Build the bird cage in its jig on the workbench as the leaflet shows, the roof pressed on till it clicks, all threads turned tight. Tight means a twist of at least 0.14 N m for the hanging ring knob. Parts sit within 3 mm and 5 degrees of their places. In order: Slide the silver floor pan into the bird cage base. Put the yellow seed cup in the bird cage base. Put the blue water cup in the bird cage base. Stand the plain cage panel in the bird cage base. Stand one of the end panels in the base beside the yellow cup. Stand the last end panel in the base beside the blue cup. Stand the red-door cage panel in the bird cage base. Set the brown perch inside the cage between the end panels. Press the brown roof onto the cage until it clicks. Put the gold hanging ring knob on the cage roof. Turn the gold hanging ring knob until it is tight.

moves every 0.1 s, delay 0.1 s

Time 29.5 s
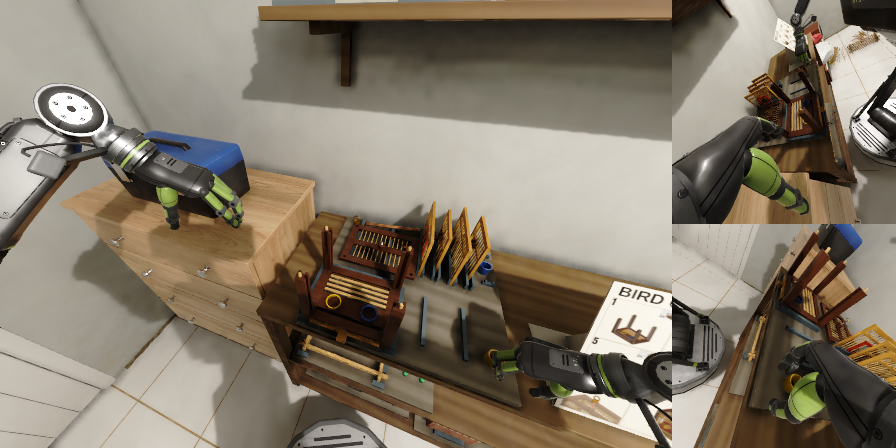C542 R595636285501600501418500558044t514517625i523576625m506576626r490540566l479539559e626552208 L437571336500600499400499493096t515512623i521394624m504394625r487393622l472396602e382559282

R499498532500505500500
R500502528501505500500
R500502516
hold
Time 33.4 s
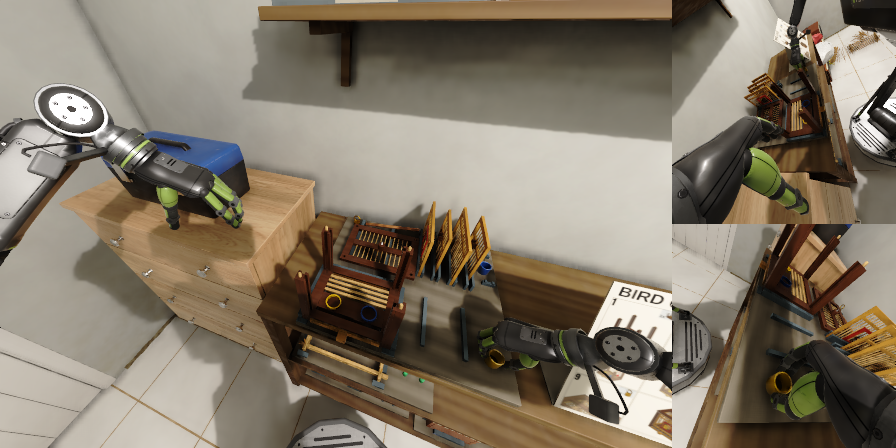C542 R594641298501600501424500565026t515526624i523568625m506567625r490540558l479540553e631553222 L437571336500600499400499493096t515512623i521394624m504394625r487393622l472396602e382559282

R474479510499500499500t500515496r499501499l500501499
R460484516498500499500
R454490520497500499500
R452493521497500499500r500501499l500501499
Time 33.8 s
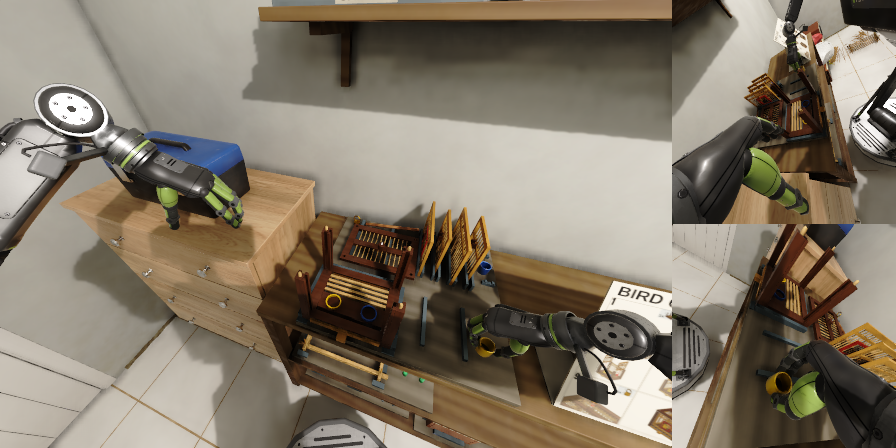C541 R584634303502600499424502565026t515526624i523568625m506567625r490541557l479541552e633552229 L437571336499600500400499493096t515512623i521394624m504394625r487393622l472396602e382559282

R450493520498500499500
R450493519499500499500
R450494519499500500500
R451495519498500500500e485504560
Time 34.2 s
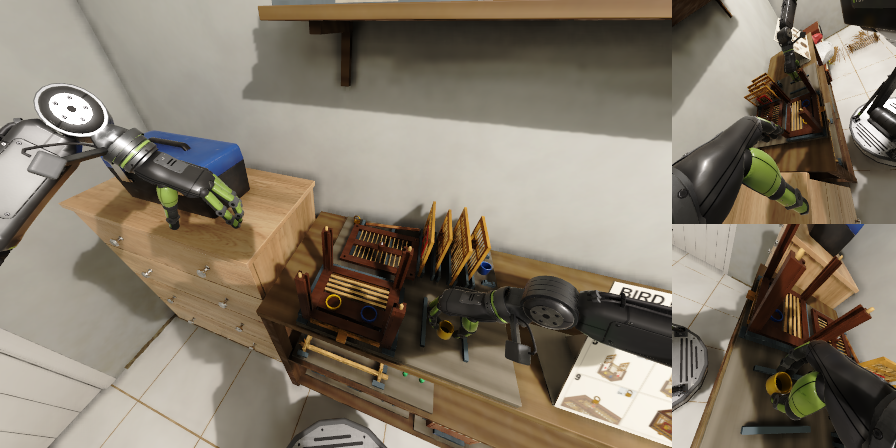C542 R561631313504600495423506564026t515526624i523568625m506567625r490542556l478542551e632556257 L437571336499600499400499493096t515512623i521394624m504394625r487393622l472396602e382559281

R450495518498500501500
R451496518
R450497517499500502500
R451497516500500502500
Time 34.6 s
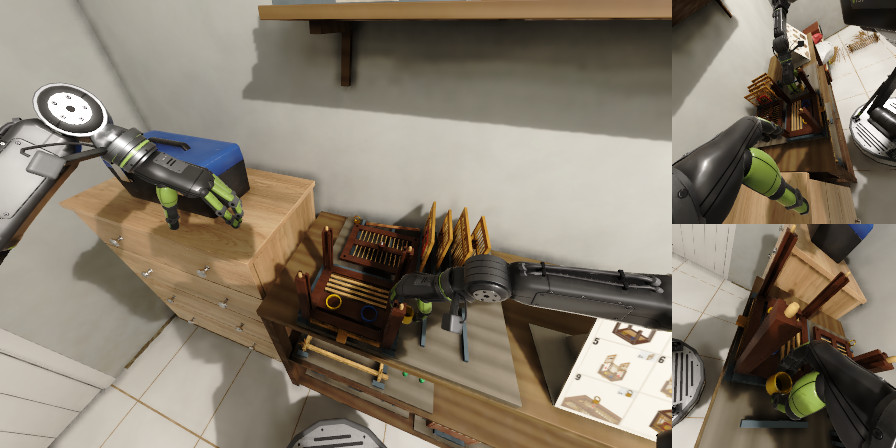C542 R539630321503600493423507563026t515526624i523568625m506567625r490542556l478542551e621558282 L437571336499600499400499493096t515512623i521394624m504394625r487393622l472396602e382559281

R454497515
R457498512502500501500e467505536
R460498510503501501500
R464497509503501501500
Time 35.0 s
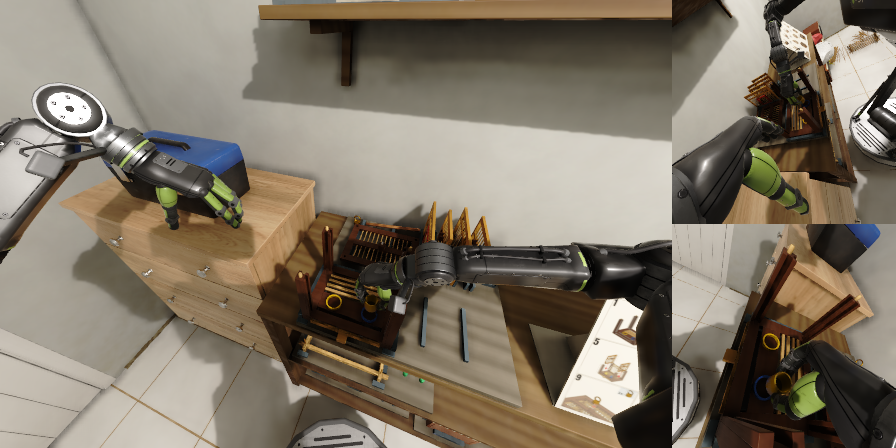C542 R521629327502600493423506563026t515526624i523568625m506567625r490542556l478542551e611561295 L437571336500600499400500493096t515512623i521394624m504394625r487393622l472396602e382559281

R467498507503501501500
R469499507504500500500
R470501506504500500500
R478506504
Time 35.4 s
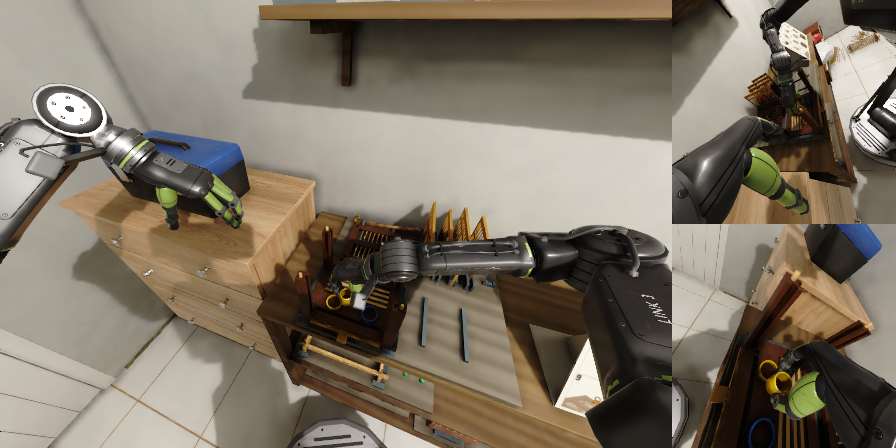C542 R504629332501600498423502564026t515526624i523568625m506567625r490542556l478542551e596565306 L437571336500600499400500493096t515512623i521394624m504394625r487393622l472396602e382559281

R489511501
R498511500501500500500
hold
R501500499501500501500
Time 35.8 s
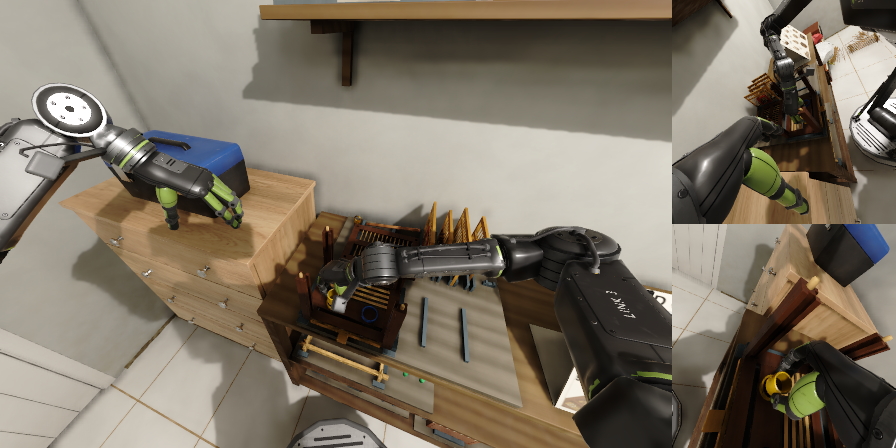C542 R500633333501600500423501564026t515526624i523568625m506567625r490542556l478542551e593568307 L437571336500600499400500493096t515512623i521394624m504394625r487393622l472396602e382559281

R501499499e500496501
Re499497501
hold
hold
